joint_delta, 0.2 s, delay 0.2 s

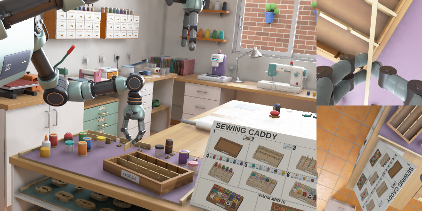R joints 108 -22 6 7 -113 -66, 624 3 1374, 0 0 -100, 0 100 0, 126, tips 0 -75 146, 12 74 147, -12 74 147. L joints 10 32 96 37 -104 -12, 465 393 951, 2 -6 -100, -96 28 -3, 0, tips 0 9 145, 12 -7 147, -12 -8 146. Torso joints 841. Base. Camera 513 -1154 1436, 3 98 -21, 100 -1 7

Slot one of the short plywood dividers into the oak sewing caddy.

L510446521465470340500t500479489i500519490m500515493 B500500500
